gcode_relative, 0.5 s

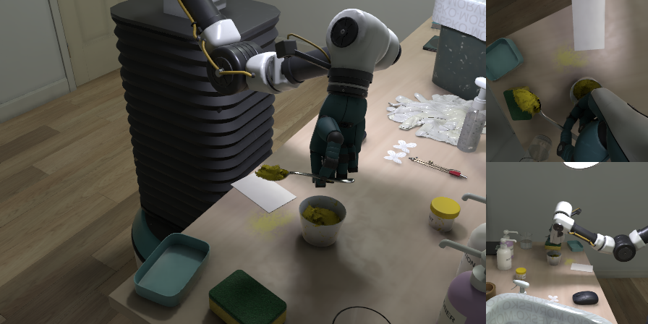R 587 -452 138, 42 -82 -38, -31 26 -91, 0, tips 18 38 106, 19 50 107, 6 45 63, -10 43 56, -22 42 51. Camera 795 -957 546, -47 68 -57, 82 57 0

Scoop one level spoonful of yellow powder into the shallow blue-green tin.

G91 G1 X-29.6 Y-73.0 Z3.2 A0.8 B-0.3 C-11.2 S0.3
